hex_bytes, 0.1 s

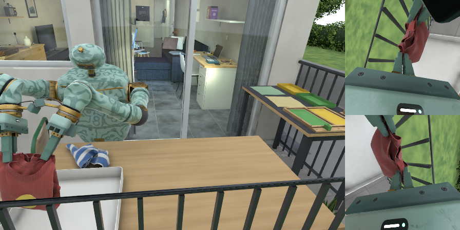R -454 393 497, 18 80 -58, 6 -59 -80, 7. L -357 392 512, -34 73 -59, -23 54 81, 5. Base. Camera 1461, 2 43 90, 100 -4 0

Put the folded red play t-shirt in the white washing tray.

7E98198967E37F77F2EE07C67DE88A800800800FFF800800800
